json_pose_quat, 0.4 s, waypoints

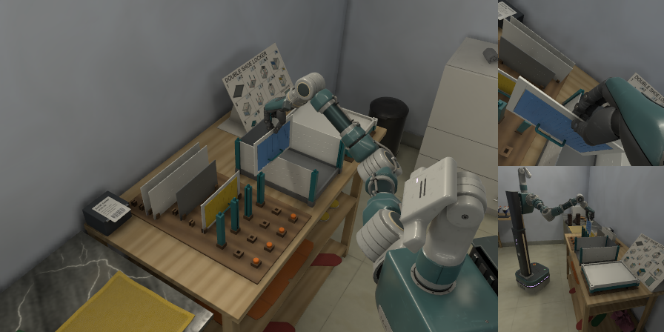R 169 -782 1105, 3 -1 -100, 70 -71 3, 0, tips 16 39 123, 23 51 124, 7 51 125, -10 40 63, -21 38 54. Base. Camera 488 456 2010, -14 -75 -64, -98 19 0
{"arm": {"position": [0.169, -0.782, 1.105], "rotation": [0.010, 0.925, 0.379, 0.013], "gripper": 0.000, "thumb": [0.016, 0.039, 0.123], "index": [0.023, 0.051, 0.124], "middle": [0.007, 0.051, 0.125], "ring": [-0.010, 0.040, 0.063], "little": [-0.021, 0.038, 0.054]}, "base": [0.000, 0.000, 0.000]}

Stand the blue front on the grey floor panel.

{"arm": {"position": [0.016, -0.794, 1.109], "rotation": [0.016, 0.925, 0.379, 0.015], "thumb": [0.020, 0.071, 0.106], "index": [0.020, 0.037, 0.116], "middle": [0.004, 0.034, 0.114]}}
